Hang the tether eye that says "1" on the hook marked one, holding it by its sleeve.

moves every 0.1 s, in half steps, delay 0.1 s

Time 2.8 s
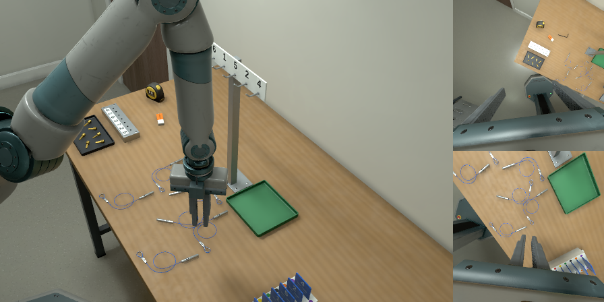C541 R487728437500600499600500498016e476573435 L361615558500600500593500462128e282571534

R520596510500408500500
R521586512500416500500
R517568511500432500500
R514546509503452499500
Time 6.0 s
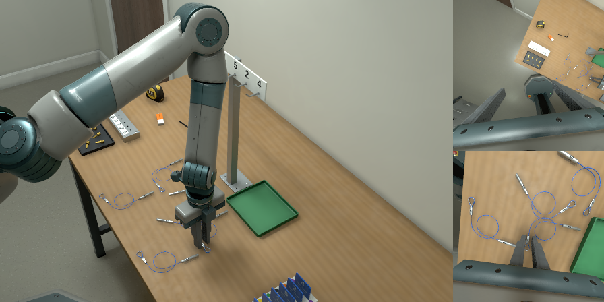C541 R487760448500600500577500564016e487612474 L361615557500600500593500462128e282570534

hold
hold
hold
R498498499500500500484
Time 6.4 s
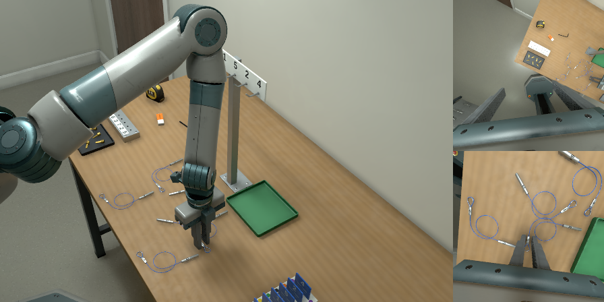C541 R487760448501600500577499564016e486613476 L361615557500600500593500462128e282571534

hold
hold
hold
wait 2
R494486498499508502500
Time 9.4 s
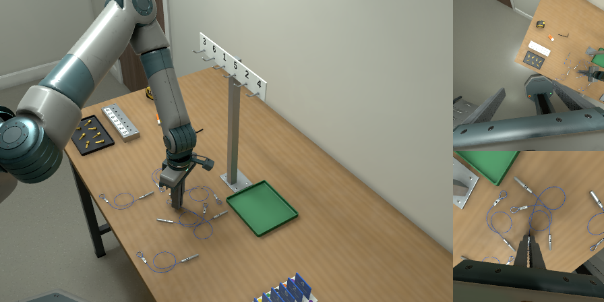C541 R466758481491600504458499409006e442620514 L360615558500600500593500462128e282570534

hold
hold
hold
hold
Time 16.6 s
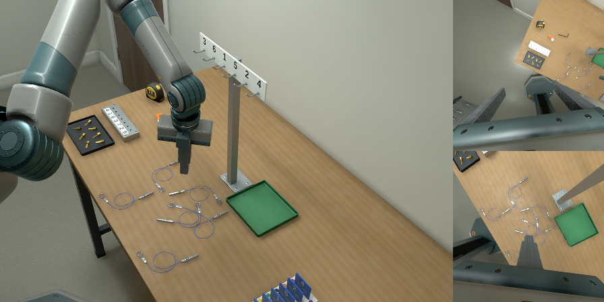C541 R475713472493599511599508493000e428593506 L361615558500600500593500462128e282570534

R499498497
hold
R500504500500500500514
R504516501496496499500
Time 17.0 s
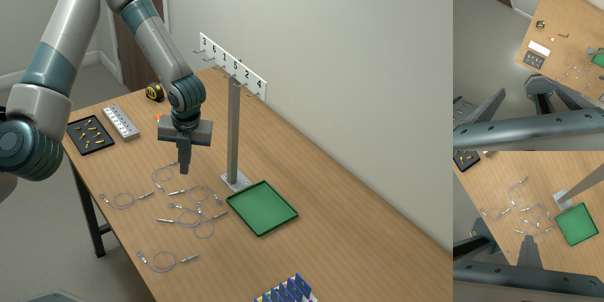C541 R475713471493599511599508493000e428593506 L360615558500600500593500462128e282570534

R509536505493492497500
R517566513485484494500
R525592518479480492500
R529610524476476491500e484616560
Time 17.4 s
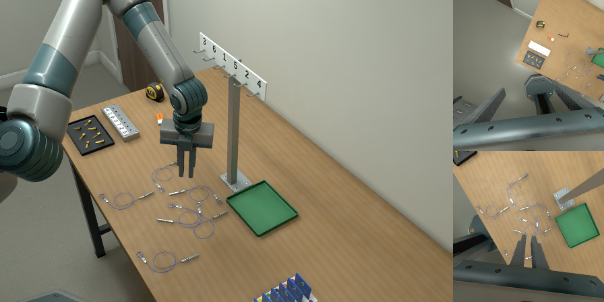C541 R476718472494600506600507497014e428599509 L360615557500600500593500462128e282570534

R531616525474474490500e481622555
R530616522474474490500
R526606516476476491500
R516582508482480491500
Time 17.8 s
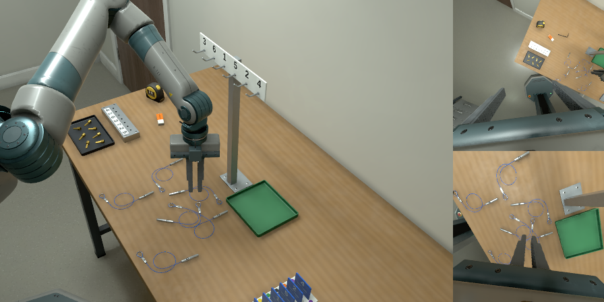C541 R482738477499599490599502511014e425619519 L360615558500600500593500462128e282570534

R507554503489488494500
R503528499495494496500
hold
hold
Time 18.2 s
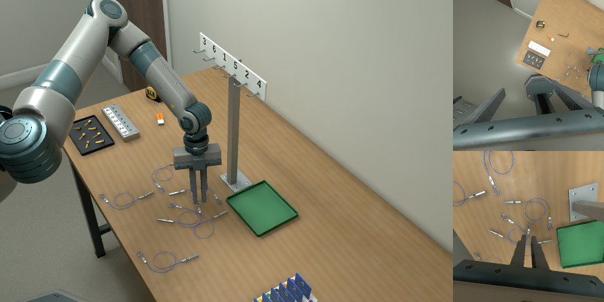C541 R484750478503598481598500520014e422632523 L360615558500600500593500462128e281570534

hold
R499510497
R499520497
R499534497
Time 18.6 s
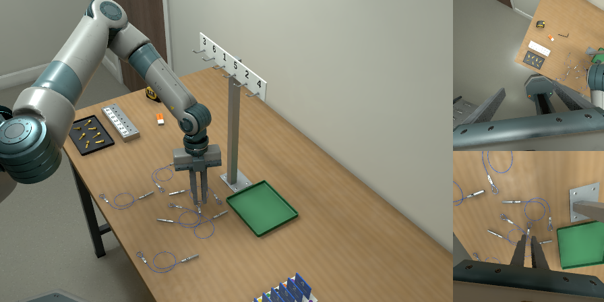C541 R484751478504598481598500520014e422633523 L360615558500600500593500462128e281570534

R501538498
R501536498e513528501
R501530498e511524500
R500522500e506518500
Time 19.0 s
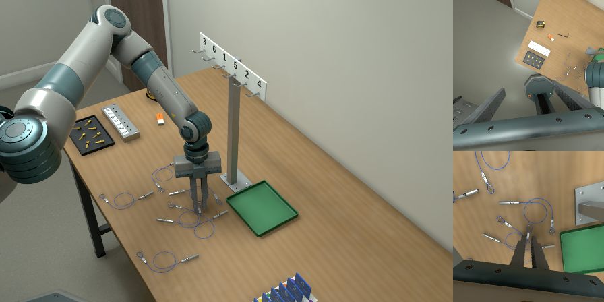C541 R484757478504598481598500520014e423638523 L360615558500600500593500462128e282570534

R498514499e504510501
Re502506501
R499502497
hold
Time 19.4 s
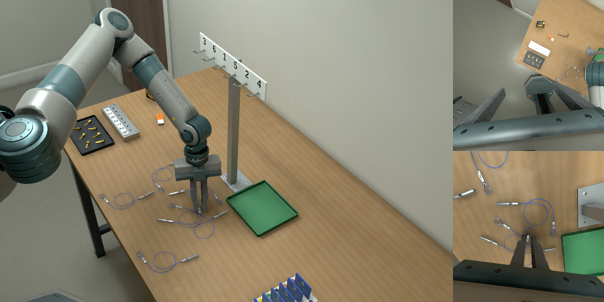C541 R484760478504598481598500520014e425639523 L360615558500600500593500462128e282570534

hold
hold
R501498498500500500486
hold
hold
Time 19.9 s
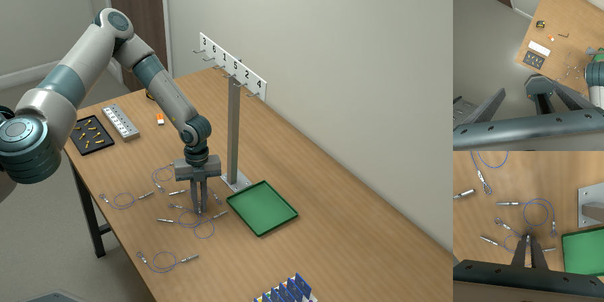C541 R484760478504598481598500520006e425640523 L360615558500600500593500462128e282570534

R499500497
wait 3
Re512484496
Re525472490
Re535460486
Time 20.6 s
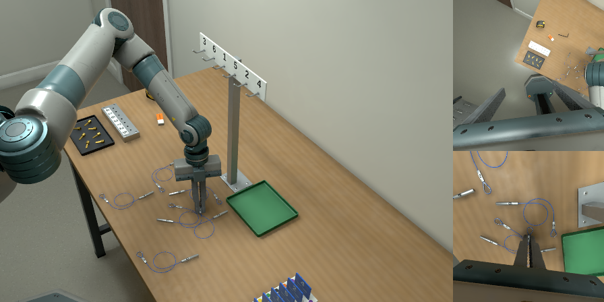C541 R484760478504598481598500520006e425639523 L360615558500600500593500462128e282570534

R497492497502500501500
R495480496504500501500
R490452492507500503500e501460492
R483424487513500505500
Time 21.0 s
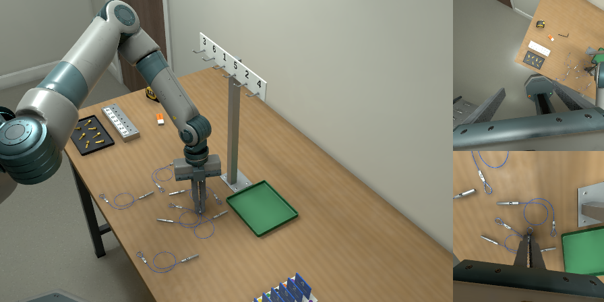C541 R484759478504598482598500520006e430633521 L360615558500600500593500462128e282571534

R476392484519500507500
R472364479522504508500
R466344476524510511500e501350441
R465334474525514514500e498342426
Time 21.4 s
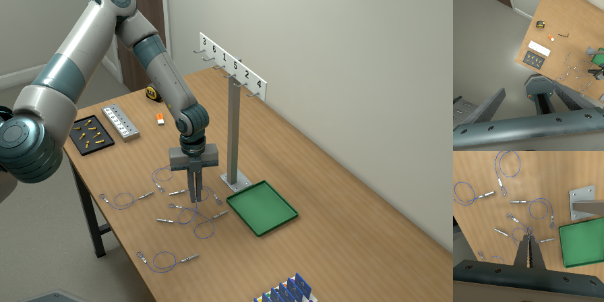C541 R480743476501600492598501520006e430617517 L360615558500600500593500462128e282570534

R465330474525520514500e486346418
R468330477523524513500e467358417
R475330482519526512500e447374420
R482332487514528509500e432386419
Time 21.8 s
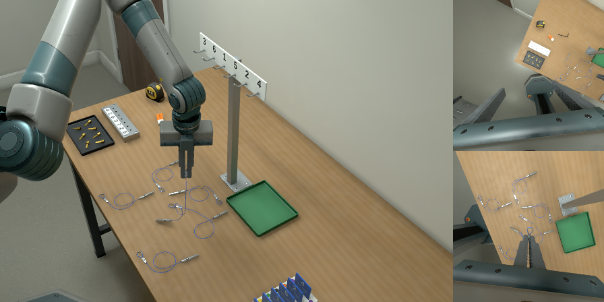C541 R475714472494600507599505510006e428590504 L360615558500600500593500462128e282570534

R490334492512528507500e422402423
R497334501516528504500e419418431
R505342510519528501500e425436439
R511356521524530498500e433444438
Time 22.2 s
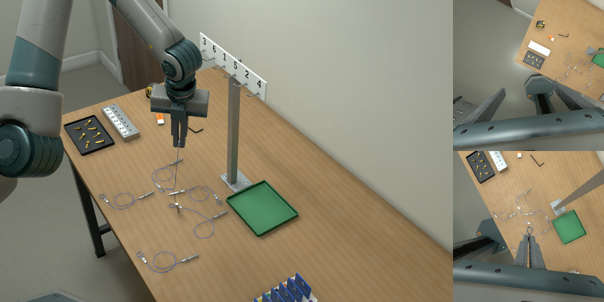C541 R473689471492598516600509496006e415571489 L360615558500600500593500462128e282570534

R517378534527530495500e445450436
R523400545529530492500e452452428
R529426554530530490500e459454429
R531448559530530488500e465462435
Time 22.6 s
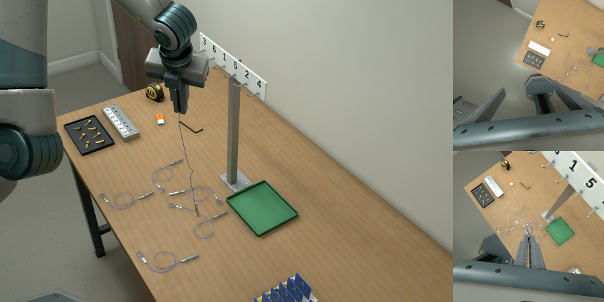C541 R475663477499594533597509478006e404562478 L360615558500600500593500462128e282570534

R530468561530530483500e471476457
R530484563529530481500e475486471
R530494561529530479500e477488476
R530496561527528478500e482488474
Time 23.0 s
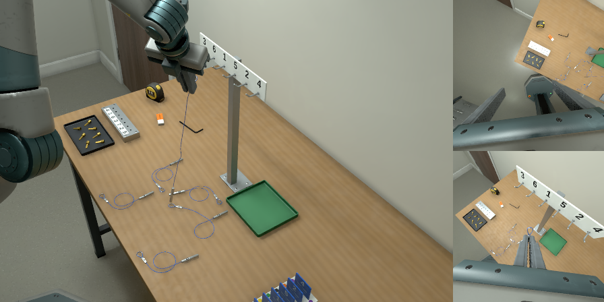C541 R480657486511588546593506465006e399556469 L360615557500600500593500462128e282570534

R529496554525526479500e488488474
R525498546520522482500e489494489
R519498535515518484500e493500502
R512498524509512488500e497504503
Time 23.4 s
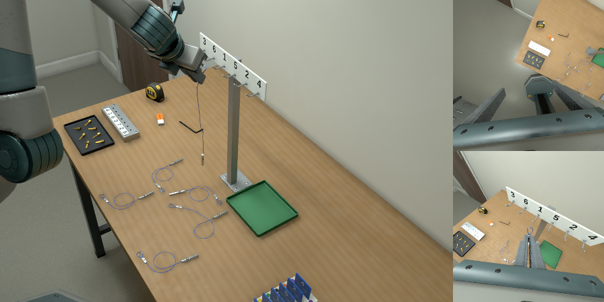C541 R486657497532576556586502449006e396554465 L360615558500600500593500462128e282571534

R506498513505506493500e499500502
R502498505503502497500e502502501
Re504502501
hold
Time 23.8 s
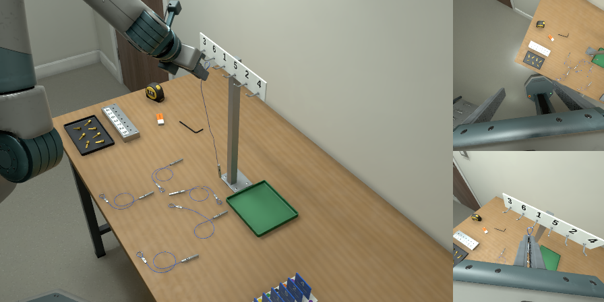C541 R487657501538572557583500445006e395554465 L360615558500600500593500462128e282570534

hold
hold
hold
hold
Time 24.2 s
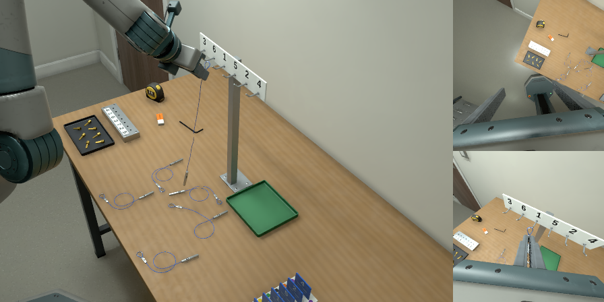C541 R487656501538572558583500445006e395554464 L360615558500600500593500462128e282571534

hold
hold
hold
hold
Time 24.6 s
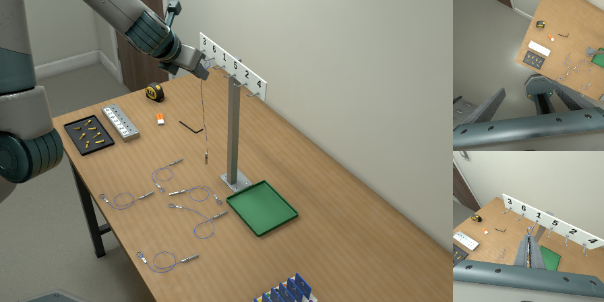C541 R487656501538572558583500445006e395554464 L360615558500600500593500462128e282571534

hold
hold
hold
hold
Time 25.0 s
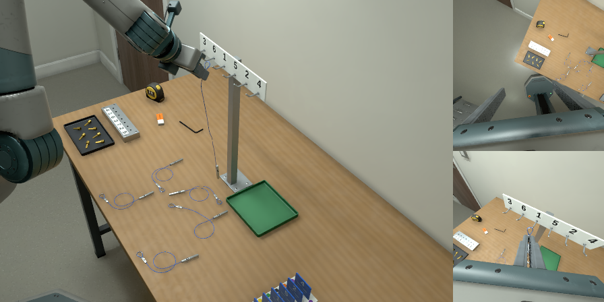C541 R487656501538572558583500445006e395554464 L360615558500600500593500462128e282571534

hold
hold
hold
hold
